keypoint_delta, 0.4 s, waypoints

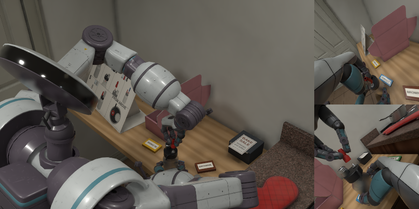R 19 1230 1181, 10 38 92, 99 0 -11, 59, tips 22 16 153, 29 96 155, 6 96 154. L 32 1087 1180, 0 100 2, 64 1 -76, 8, tips 21 -42 153, 33 -71 155, 9 -70 154. Base. Camera 1299, -2 60 80, 100 3 0

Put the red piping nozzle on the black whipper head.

R500500500513499499485499502t503534493i501478496m500489498 L486503498513497501523500489t501489497i498508497m499505498 B500500500
